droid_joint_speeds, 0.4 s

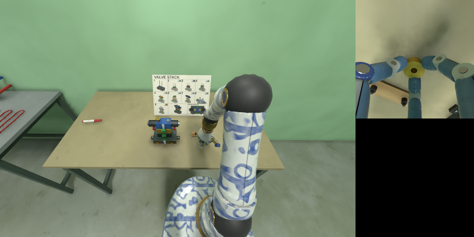R joints -2 26 -4 125 4 28 -96, 431 -6 39, 1 0 -100, -3 100 0, 22, tips 0 -20 146, 16 9 146, -16 9 146. Torso joints 569. Base. Head 0 48. Camera 19 151 732, 67 0 -74, 0 -100 0

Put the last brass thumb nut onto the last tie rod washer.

[0.10, -0.34, 0.41, -0.24, -0.26, 0.58, -1.03, 0.95, 0.000, 0.008, -0.005, -0.008, -0.003, -0.007, 0.005, -0.003, -0.005, 0.000, 0.000, 0.000, 0.000, 0.00, 0.00]
